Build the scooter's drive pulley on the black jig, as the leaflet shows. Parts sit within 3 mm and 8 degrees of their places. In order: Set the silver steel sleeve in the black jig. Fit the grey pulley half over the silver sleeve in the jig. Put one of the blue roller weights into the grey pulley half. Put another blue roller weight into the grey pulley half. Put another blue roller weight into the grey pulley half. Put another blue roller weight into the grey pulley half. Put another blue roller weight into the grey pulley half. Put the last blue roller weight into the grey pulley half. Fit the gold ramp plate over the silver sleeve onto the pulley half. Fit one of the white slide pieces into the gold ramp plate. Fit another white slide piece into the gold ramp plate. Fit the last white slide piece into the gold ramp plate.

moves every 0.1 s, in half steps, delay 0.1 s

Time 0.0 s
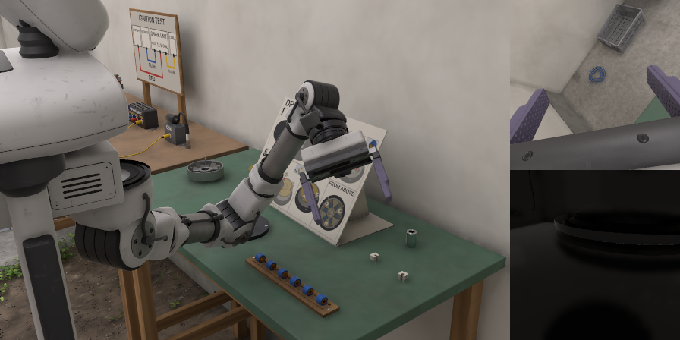C521 R538603459518560422406534505110e481641529

hold
B500502500
B499506500
B499511500
B498517500
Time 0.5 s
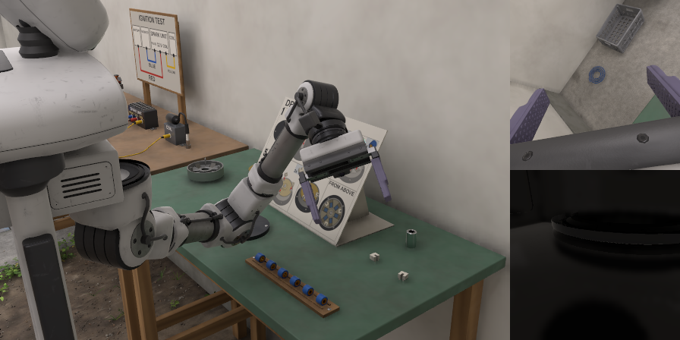C521 R538603460518560422406534505110e481641530

B497523501
B496528501
B496533501
B496536500
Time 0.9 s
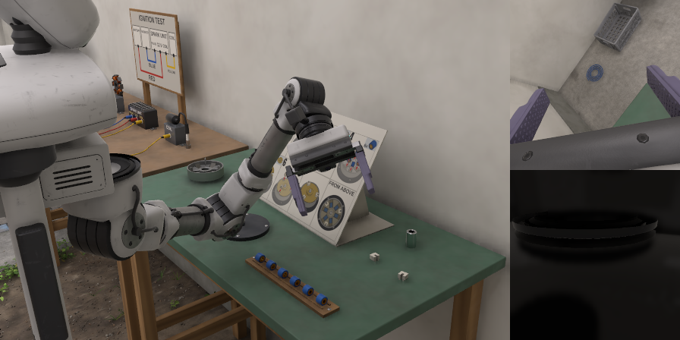C521 R532603469518560422406534504110e476641537

B496539500
B495541500
B495543501
B495544501
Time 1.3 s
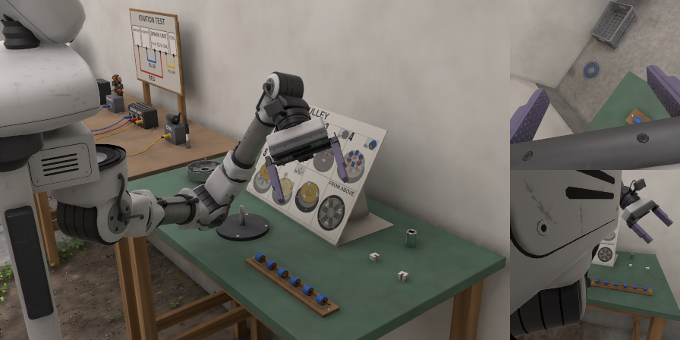C521 R522603483518560422406534504110e467641551

B495543501
B495542501
B495540501
B496538500
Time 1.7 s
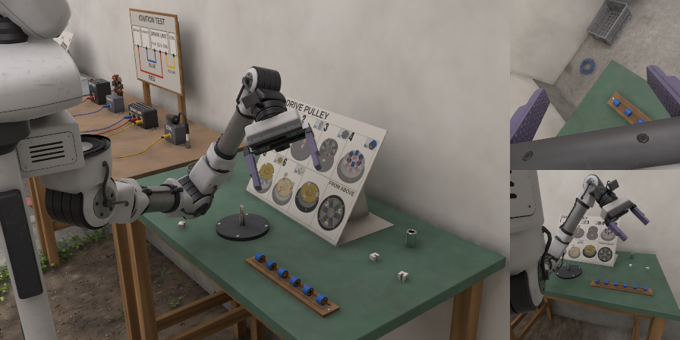C521 R512603498518560422406534504110e456641566

B496535500
B497530500
B497525501
B498520501
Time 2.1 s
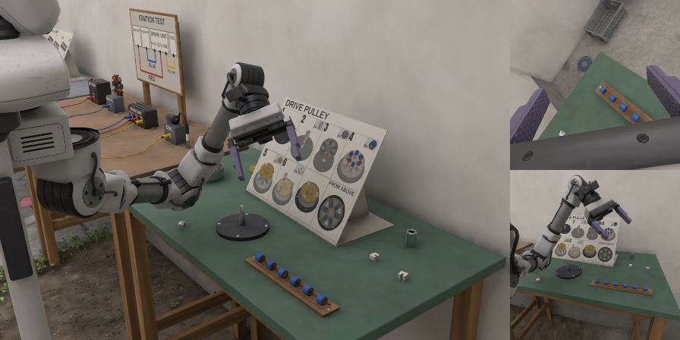C521 R504603510518560422406534504110e447641579

B498515500
B499510500
hold
hold
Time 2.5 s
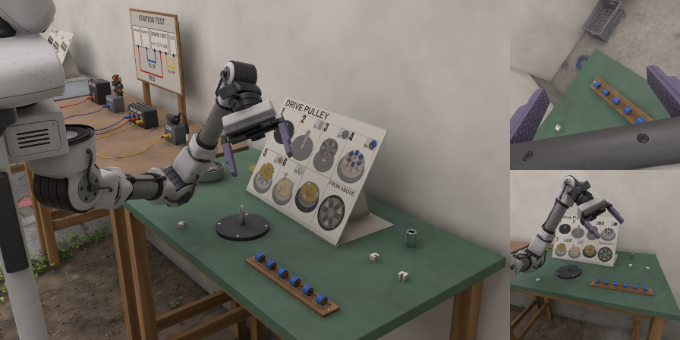C521 R501603515518560422406534504110e444641585

hold
hold
hold
R513506506500502498460
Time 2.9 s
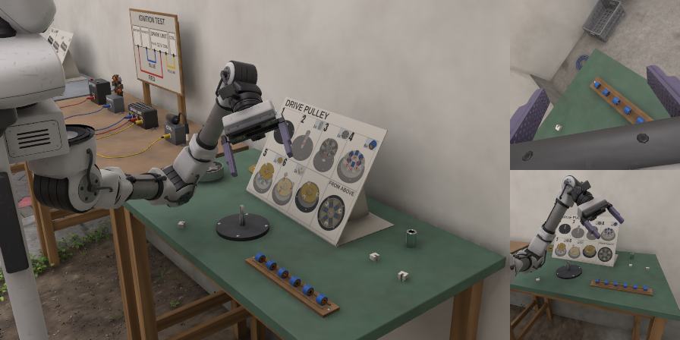C521 R501603515518560422406534504110e443641585

R527512511503504494460
R540518515510510488460
R546520518516516478500e510480504
R542518517519518473460e500466514
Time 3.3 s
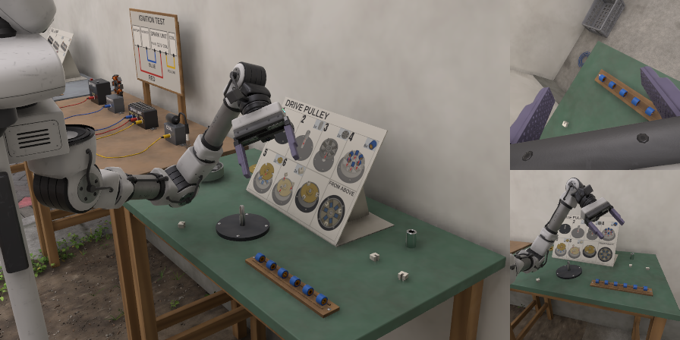C521 R507605517518562424409539511090e445641584

R536514514519520473463
R530512513519522473500e507476505
R531514511520522475500e500468512
R530512513520522475500e500464512
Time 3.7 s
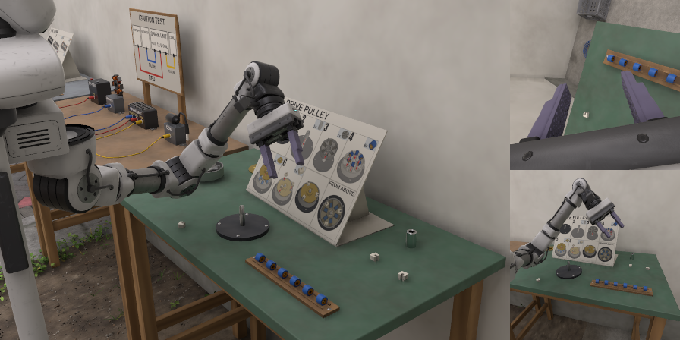C521 R515609520520569430421554530050e446636585

R529512511520524475500
R529512511520524475500
R529512511520524475500e508478501
R529512511520524477500e500462510
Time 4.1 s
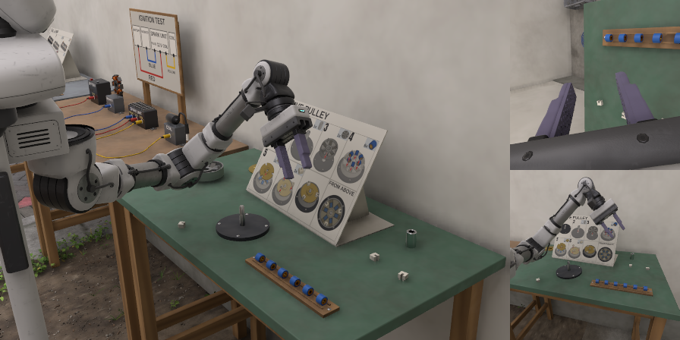C521 R521611523522575437439560551046e448631586

R528512513520526479500
R528512513520526479500
R531512511522526479500
R529512509522526479500
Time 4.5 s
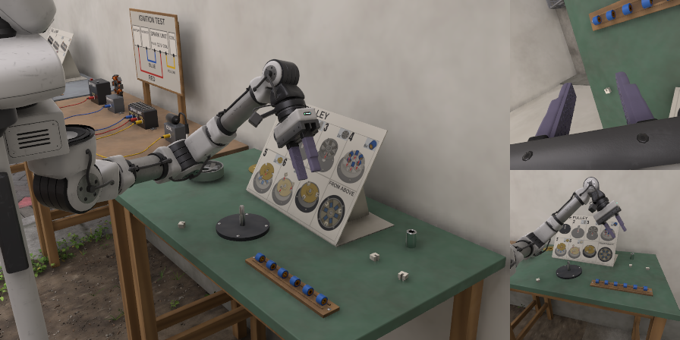C521 R527614525523580445460560570046e449625587

R529512511521528481500
R528514513521528481500
R531514511521528481500
R529512511521528483500
